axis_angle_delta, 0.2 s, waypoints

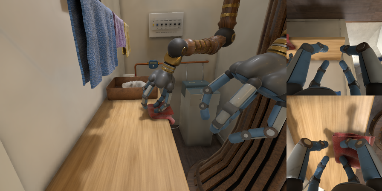R 516 -2 903, 40 -1 -92, -65 70 -29, 57, tips 0 -38 179, 38 0 179, 0 38 179, -38 0 179. L 358 330 1003, 53 0 -85, -60 70 -37, 55, tips 0 38 179, 38 0 179, 0 -38 179, -38 0 179. Base. Camera 534 632 1202, 3 -93 -36, -100 -2 -3

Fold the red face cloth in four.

right position: 0.4 0.0 0.6; rotation: -0.35 -0.89 -0.31 0.2; gripper: 5.9; thumb: 0.0 0.0 0.0; index: 0.1 -0.1 0.1; middle: -0.1 0.2 0.1; ring: 0.0 0.0 -0.1
left position: 0.1 -0.1 -0.1; gripper: 5.5; thumb: 0.0 -0.1 0.0; index: 0.0 0.0 0.0; middle: 0.0 0.0 0.0; ring: 0.0 0.0 0.0
base: 0.0 0.0 0.0
